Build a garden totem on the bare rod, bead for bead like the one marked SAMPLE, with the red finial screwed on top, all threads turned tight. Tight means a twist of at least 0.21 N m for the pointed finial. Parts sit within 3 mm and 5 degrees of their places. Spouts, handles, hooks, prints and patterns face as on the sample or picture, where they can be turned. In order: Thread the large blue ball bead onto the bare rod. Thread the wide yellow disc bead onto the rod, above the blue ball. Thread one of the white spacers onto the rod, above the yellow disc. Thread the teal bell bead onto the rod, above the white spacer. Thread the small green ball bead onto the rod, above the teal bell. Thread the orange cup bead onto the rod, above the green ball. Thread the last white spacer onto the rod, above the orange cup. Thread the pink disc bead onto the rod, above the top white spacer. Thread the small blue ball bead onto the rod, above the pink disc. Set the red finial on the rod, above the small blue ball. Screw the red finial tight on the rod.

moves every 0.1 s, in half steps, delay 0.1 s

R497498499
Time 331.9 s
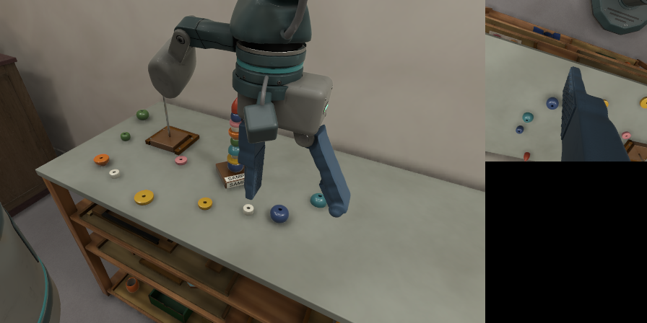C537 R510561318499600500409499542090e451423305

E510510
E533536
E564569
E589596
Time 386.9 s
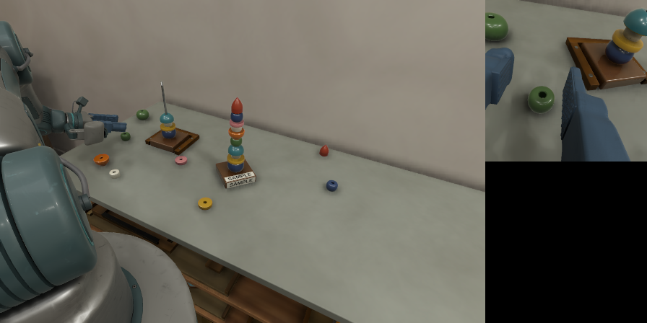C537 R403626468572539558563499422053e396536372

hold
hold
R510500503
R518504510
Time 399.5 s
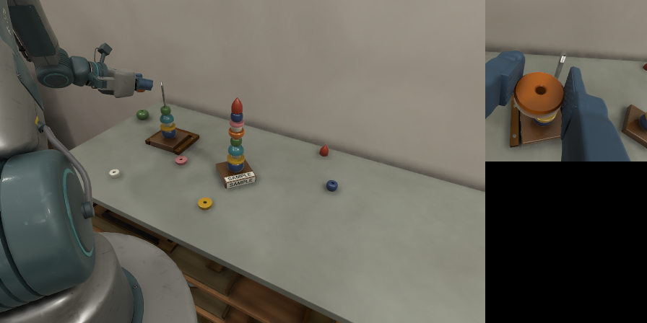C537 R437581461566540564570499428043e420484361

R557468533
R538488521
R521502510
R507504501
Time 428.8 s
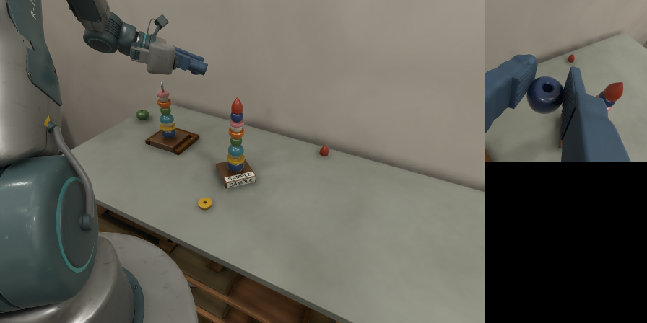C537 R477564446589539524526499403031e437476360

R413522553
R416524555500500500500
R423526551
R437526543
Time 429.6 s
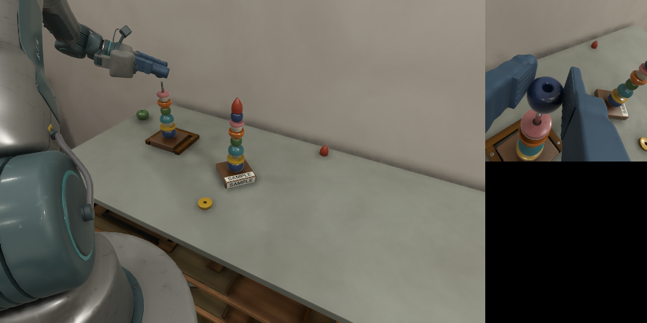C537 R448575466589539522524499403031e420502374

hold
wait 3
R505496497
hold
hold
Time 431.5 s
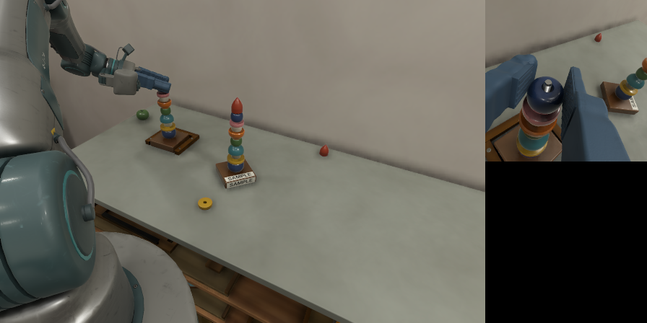C537 R448587465590538522524499403031e419509377

hold
hold
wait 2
R496490491
R495484486499504504500
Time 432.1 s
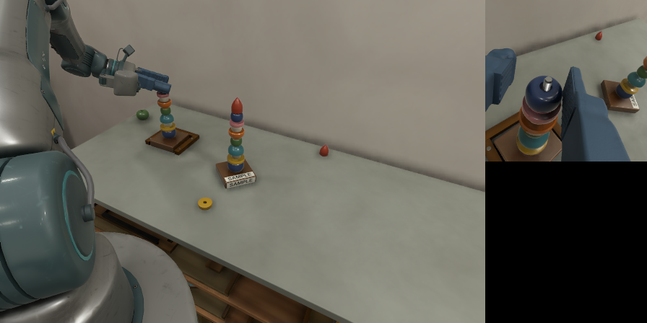C537 R448588465589539522524499403051e419509377

R511480488497512512500
R536482494496522518500
R566488500497532526500
R587496498498538534500
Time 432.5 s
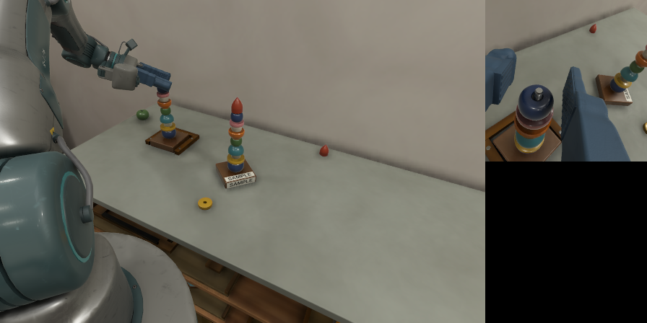C537 R450584464588546514516499401051e422507377

R599504497501542536500
R600508494503544536497
R600516492506546536500
R599518487509546535500
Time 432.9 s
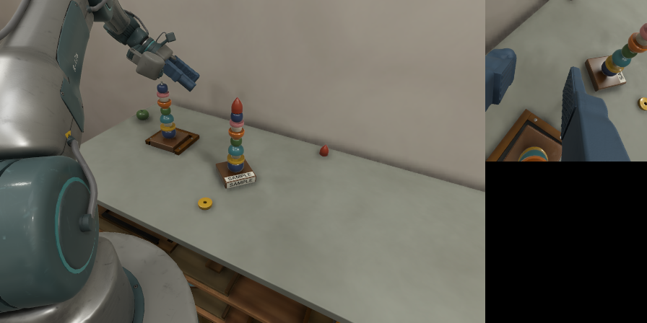C537 R470586464573567488485499401051e438510383

R599524484512544534500
R598524484515544531500
R597526482517546530500
R597530482520546528500
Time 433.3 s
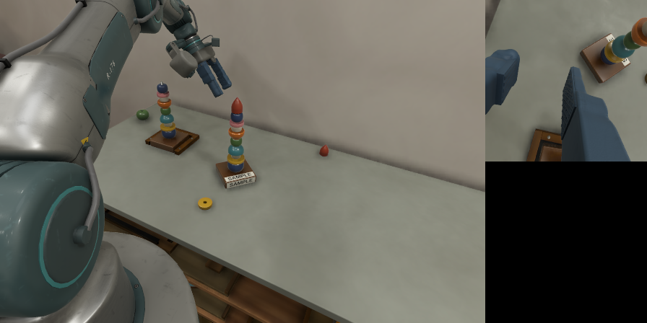C537 R491591462548584474453499412048e457515386

R596530483522546526500
R595530482524546524500
R594532480526546522500
R595534481528546520500
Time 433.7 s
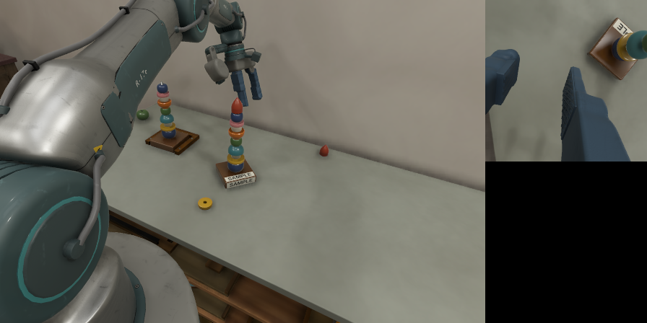C537 R511598459521595476425499434048e476516383

R594534481530546517500
R596534482531546514500
R596536483532546512500
R594536486533548509500
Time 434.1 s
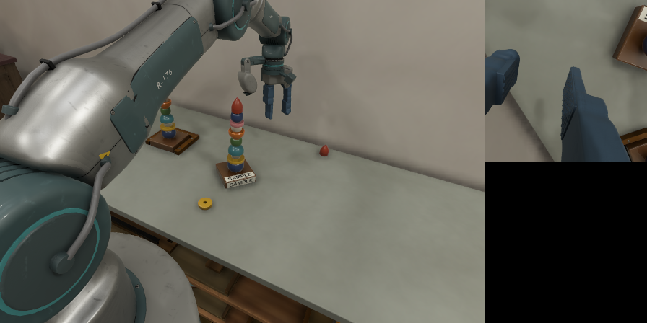C537 R532606455502600493407499463048e493513377

R595536489534548506500
R596536491534546503500
R595538494534546500500
R594538498532546497500
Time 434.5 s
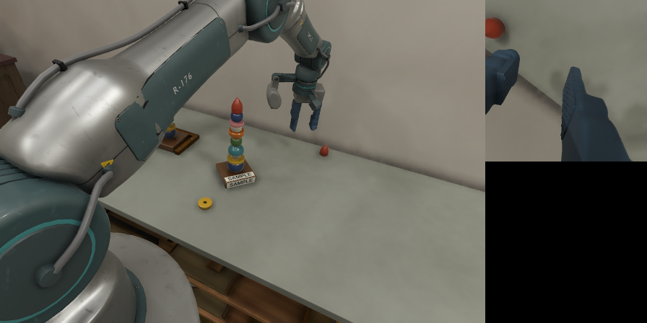C537 R553615453498599517400499498048e506511369

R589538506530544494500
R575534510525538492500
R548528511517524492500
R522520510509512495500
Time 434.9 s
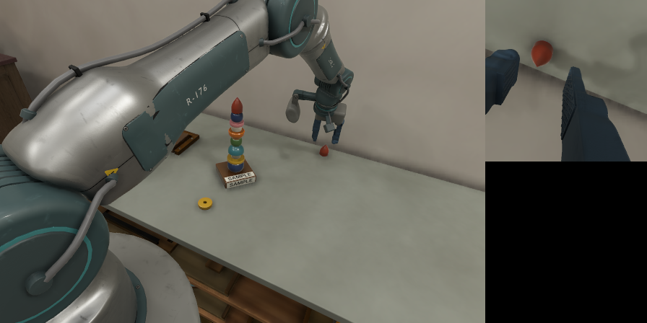C537 R570623453508593535404498527048e514516365

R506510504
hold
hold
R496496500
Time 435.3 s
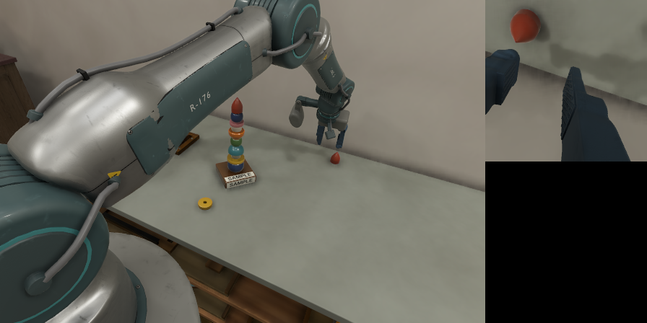C537 R576627455514591539406499535048e515519365

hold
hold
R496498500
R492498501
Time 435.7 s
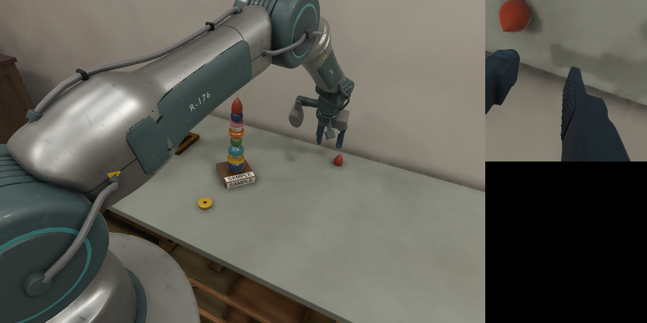C537 R576627455514591539406499535048e515519365

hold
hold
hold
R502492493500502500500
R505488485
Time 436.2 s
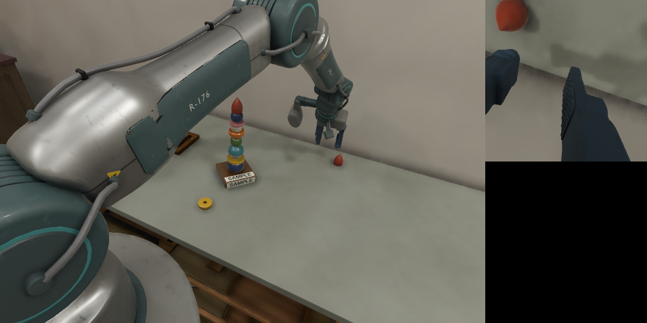C537 R575627455514591539406499535048e515519366

R516490470496506501500
R526496456493510503500
R532496451491510504500
R530494452491508504500
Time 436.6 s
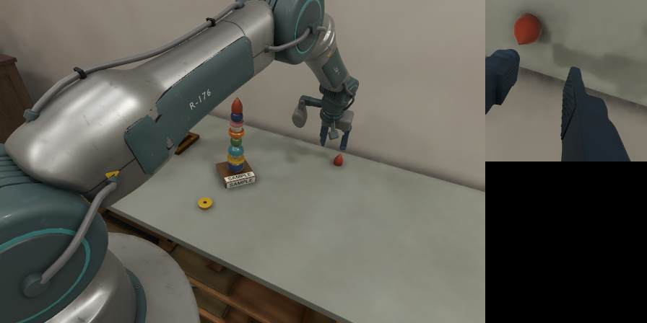C537 R579626450514592536408499539048e517516364

R521498464495506502500
R510502480
R501500493497502499500
R498498496
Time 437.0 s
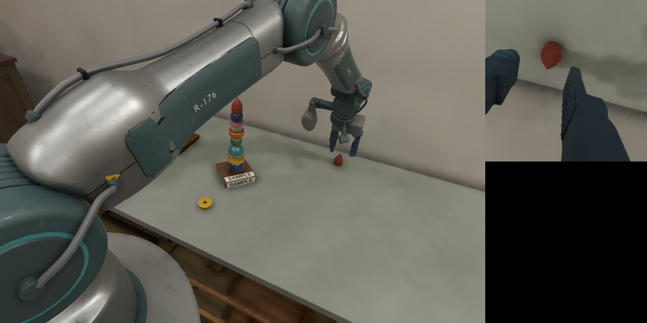C537 R584626442514594531410499543048e519516361

hold
hold
hold
hold
R502500508
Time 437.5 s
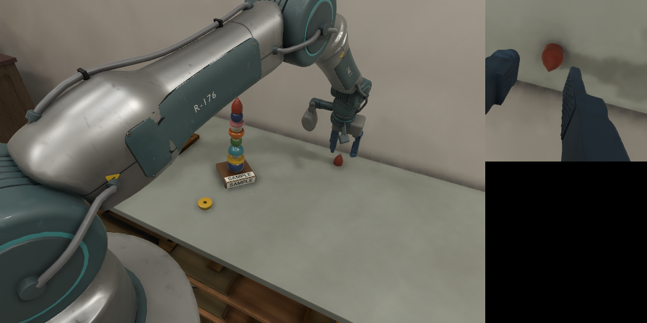C537 R584626442514594530410499544048e519516361

R505508515
R505528520
R507542519
R505548511
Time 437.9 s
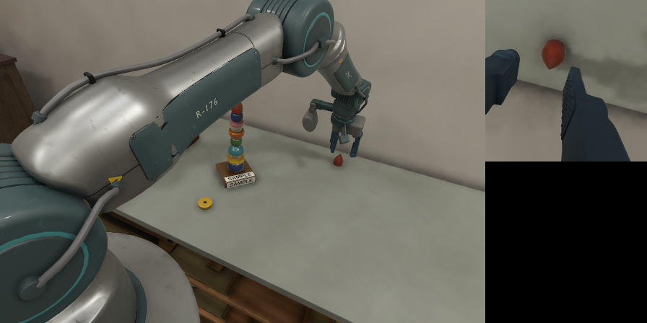C537 R585629445514594530410500544048e520522363

R503542501
R499528498
R499516498
R499504498
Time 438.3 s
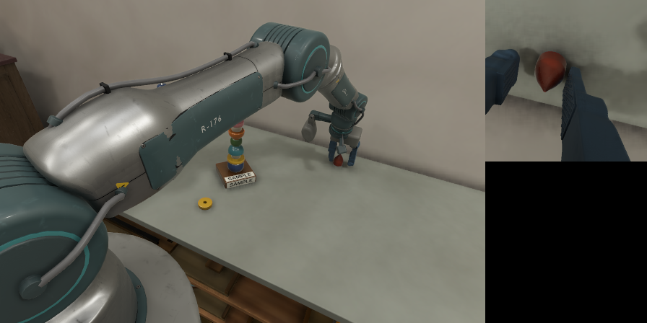C537 R587639446514594530410499544048e521532364

hold
hold
R497496499500500500460
R497496499500500500460
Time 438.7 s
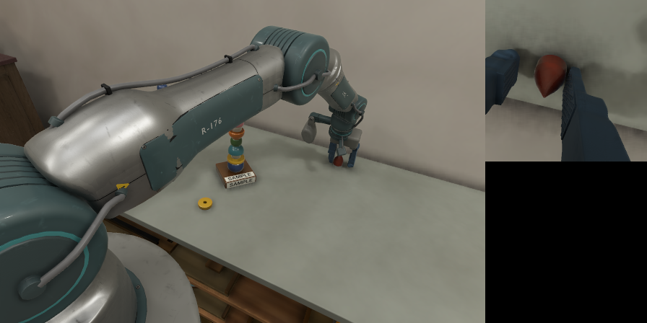C537 R587640446514594530410500544048e521533364

R497498499500500500460
R496498497502500499460
R496496497502500499470
hold
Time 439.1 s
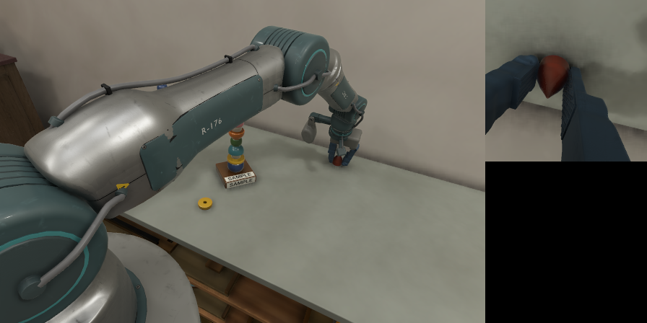C537 R587640446514594531410499544029e522533364

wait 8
R499496498
hold
R498496496
hold
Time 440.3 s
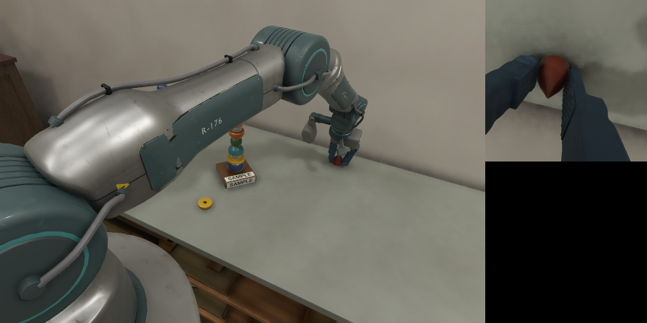C537 R587640446514594531410499544029e522532364

hold
R491486500500498500500
R483474502
R461460507500496500500
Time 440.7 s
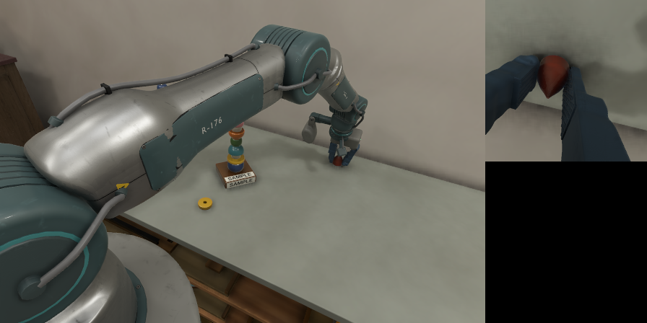C537 R587639446514594531410499543029e522531364

R438452514498492501500
R416448519498488501500
R404450521500486500500
R399454522500482500500
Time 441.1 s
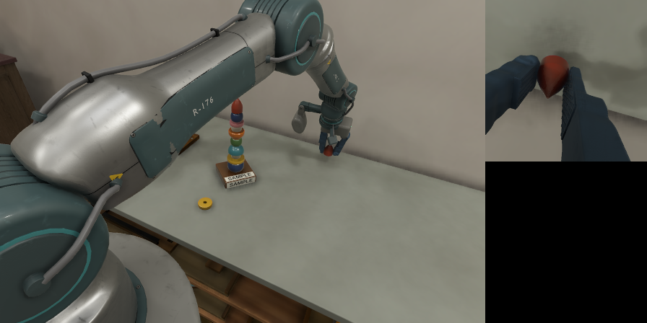C537 R575630449512594531408499538029e516519365

R397456522500480500500
R398460522498478501500
R398460520498476501500
R395462518500474502500
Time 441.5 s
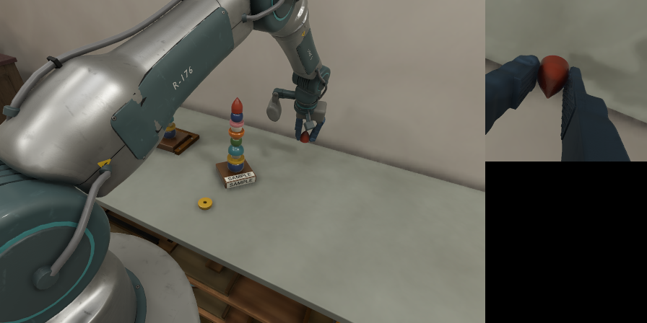C537 R554621454509594533403500525029e505506367

R395462517500472502500
R395462516500470502500
R395462517500470502500
R397462515500468500500
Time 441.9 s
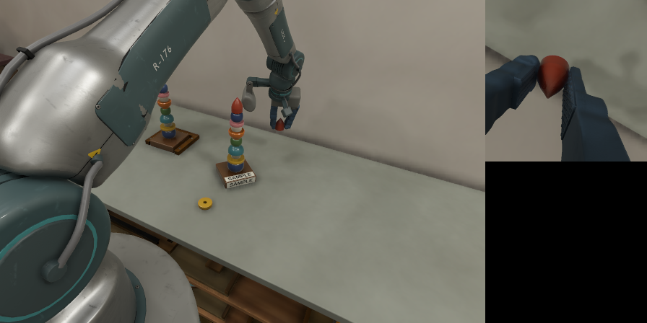C537 R531614458501594534400500504029e495496368

R396460513500466500500
R395460510500464502500
R396458508500464502500
R398456509500464502500
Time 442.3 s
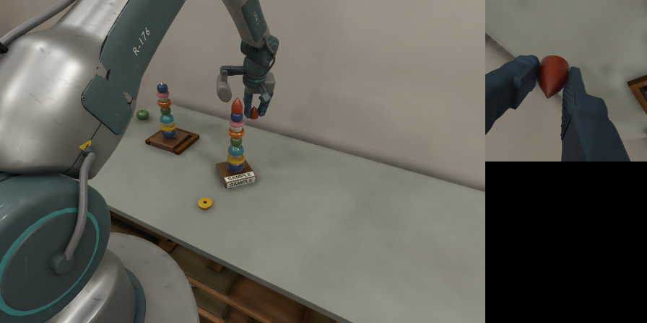C537 R509606462493594533402500480029e485489367

R398456507500462500500
R399456504500462500500
R398456503499462502500
R399454503499464502500
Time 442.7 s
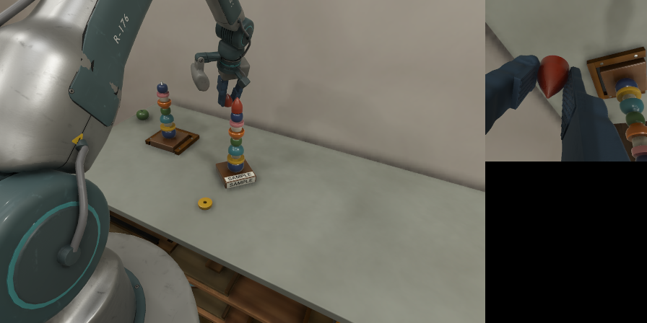C537 R487597464484594530412500453029e476484366

R399452503499466502500
R400452502500466500500
R401450502502466501500
R401452501501470501500
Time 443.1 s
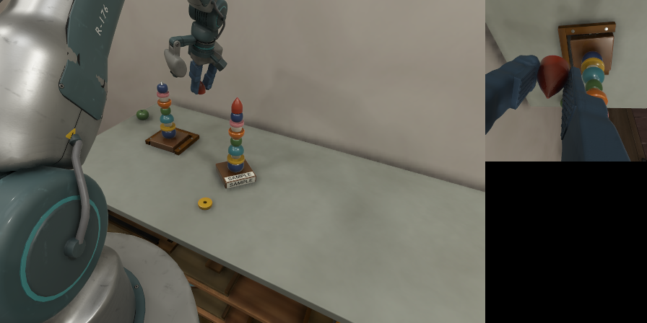C537 R465587465477594524427499432029e467481366

R404456500500472503500
R411462500498474501500
R423472501500480500500
R446486499501486502500
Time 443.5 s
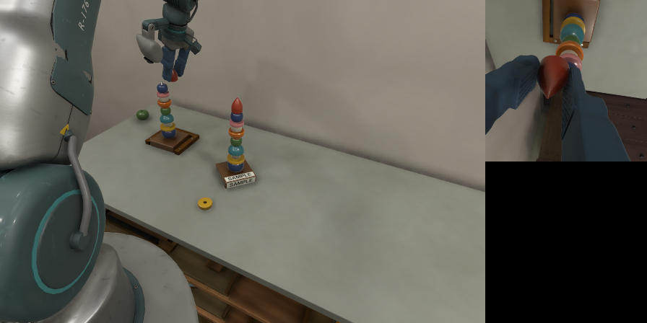C537 R444579465472594518443499418029e458480366

R470498498501492502500
R489502497
hold
hold
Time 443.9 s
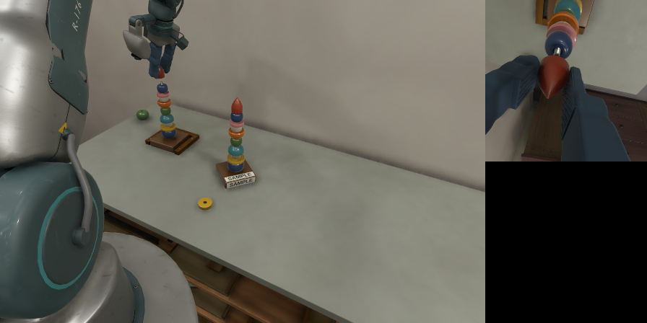C537 R436578466470594517449499414029e455480366

hold
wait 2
R505498497
hold
hold
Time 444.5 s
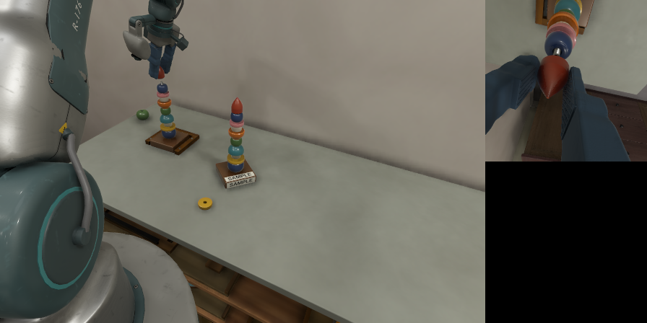C537 R437578466470594517449499414029e455480366

hold
R502504496
R505510497
R505514497
R502514496
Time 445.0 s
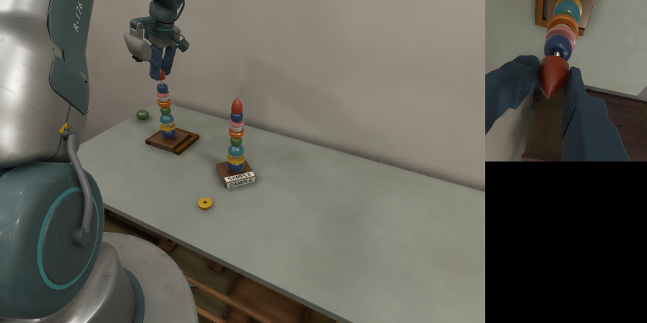C537 R437579466470594517449499414029e455481367

R502512496500500500500
R501508497
R502502499500508500500
R500500500500518500500
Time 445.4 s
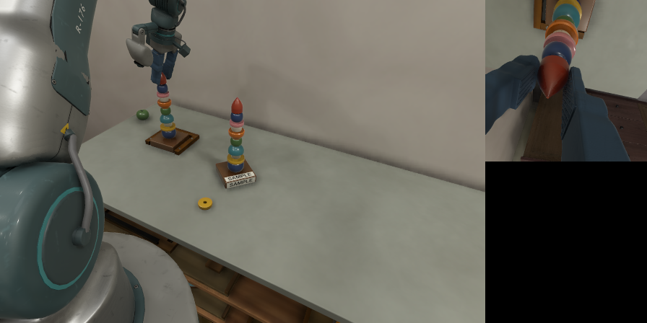C537 R437582466470594516449499414029e455482368

R500500500500526500500
R498500501500532500500
R500500503500536500500
R500500503500538500500
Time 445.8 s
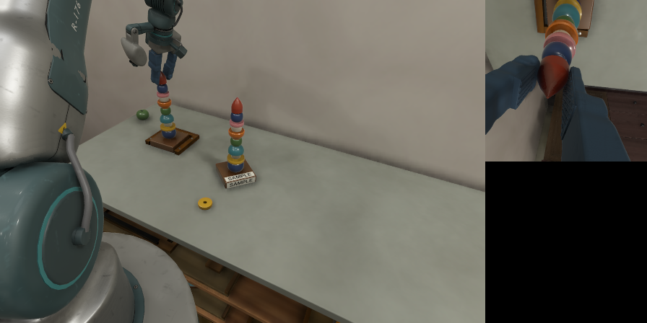C537 R437582466474594521434499425029e454480366

R500500503500538500500
R500500503500538500500
R500500503500538500500
R501500503500538500500
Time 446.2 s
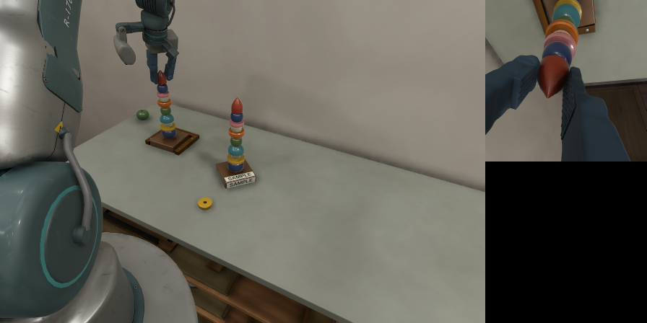C537 R437582467480594527418499443029e452478364

R504500502500536500500
R504500502500536500500
R504500501500538500500
R503500503500538500500
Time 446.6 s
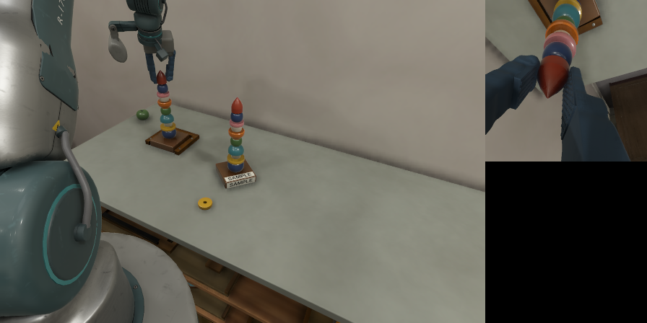C537 R437583469489594532404499470029e449477363

R504500501500538500500
R504500501500536500500
R504500500500530500500
R502500500500522500500
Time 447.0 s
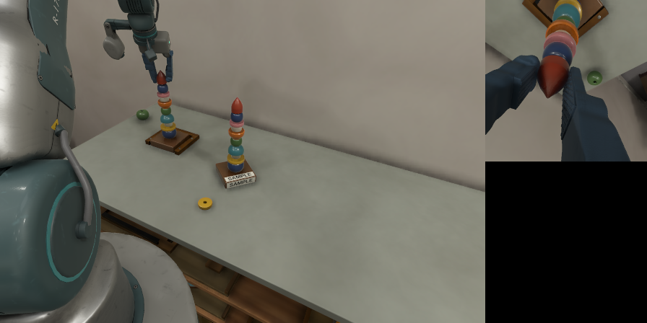C537 R437583470499594533400500498029e447478363

R502500498500512500500
hold
hold
R502500496500500500520
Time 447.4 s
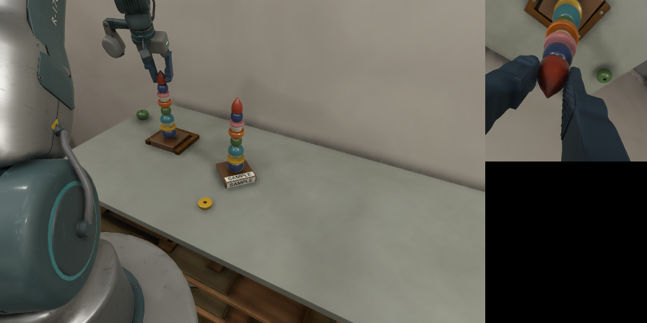C537 R437583470502594533400500508029e446478364

hold
hold
hold
hold
hold
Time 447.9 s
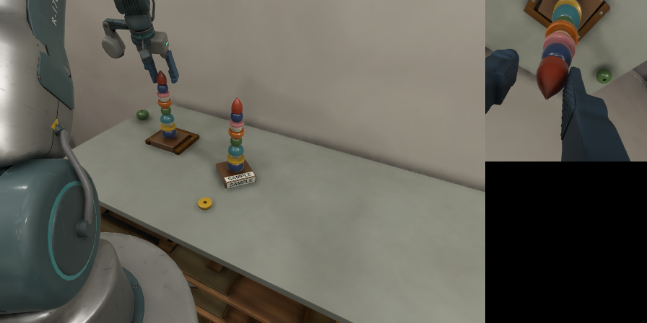C537 R437583470502594533400500508049e446478364

hold
R498498498
R496498498
R494498496492500501500
R494496494484500501500
R496496494480500502500
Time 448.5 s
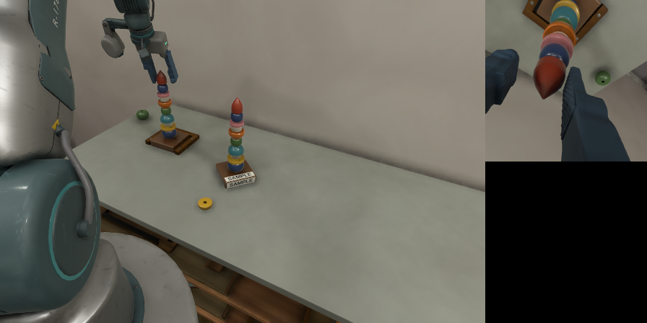C537 R436583470502596529400500508049e445479365

R500498494478498502500
R499500492476494502500
R501502490474484500500
R501502486478468499500
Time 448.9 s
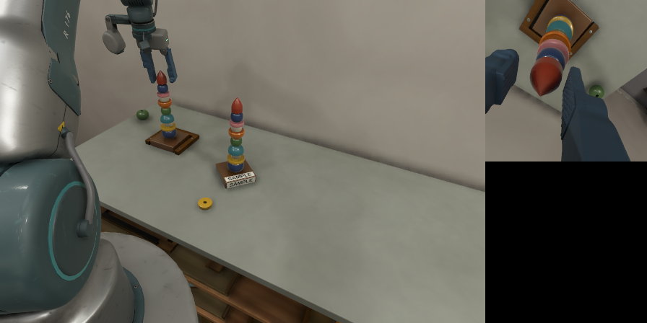C537 R436583469500599513400500505049e445486370

R502502484482450498500
R505498480488422497500
R508500477492400497500
R511498479496392499500
